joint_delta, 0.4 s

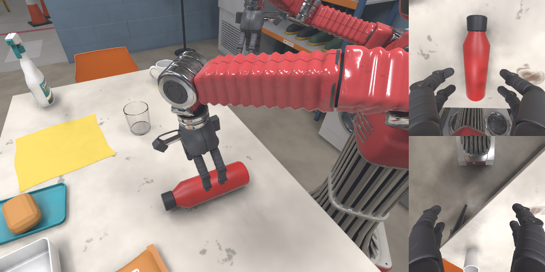R joints 111 7 -69 70 96 -115 -23, 544 1 196, 0 0 -100, 0 100 0, 126, tips 18 -74 147, 18 74 147, -18 74 147, -18 -74 147. L joints -27 135 20 77 -43 83 -42, 534 461 109, -10 -9 -99, 70 -71 0, 83, tips 18 49 146, 18 -50 147, -18 -50 147, -18 50 146. Torso joints 315. Camera 402 799 532, 27 -70 -67, -94 -35 -1

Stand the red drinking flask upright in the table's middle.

R500500500501500500501500r500500500 L475481485555478428520489t500495500i500507500m500507500r500491500
